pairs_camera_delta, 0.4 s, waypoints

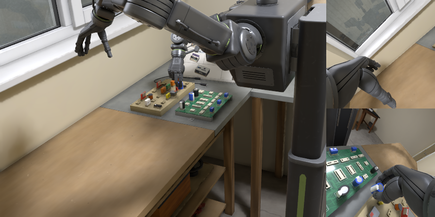R 76 -110 1771, 9 89 45, -26 46 -85, 17, tips 13 23 104, 20 53 105, 5 53 105, -8 34 48, -18 34 44. L -206 -172 1244, 9 89 44, 86 16 -49, 81, tips 13 10 103, 18 -89 104, 3 -90 105, -11 -90 102, -24 -88 86. Base. Camera 796, -9 -89 -44

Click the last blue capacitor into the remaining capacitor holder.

R: position x=+24 y=+41 z=-40 rotation rx=-4.1 ry=-36.5 rz=-18.5 grip=-15 thumb thumb_x=+1 thumb_y=+10 thumb_z=-3 index index_x=-1 index_y=-6 index_z=-2 middle middle_x=+0 middle_y=-6 middle_z=-2 ring ring_x=+0 ring_y=+0 ring_z=+0 little little_x=+0 little_y=+0 little_z=+0 | L: position x=+0 y=+0 z=+0 rotation rx=+0.1 ry=+0.0 rz=-0.1 | base forward=+0 left=+0 turn_left=+0.0
